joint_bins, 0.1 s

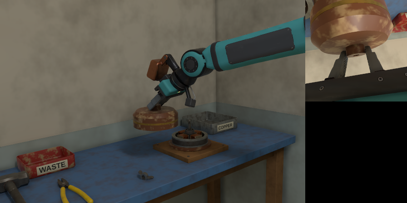R joints -46 -5 107 -2 27 3, 559 513 192, 54 54 -64, -71 71 0, 40. Base. Camera -499 626 405, 98 -10 -19, -11 -99 -4

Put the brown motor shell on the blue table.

122 131 125 128 127 128 1 128 128 128
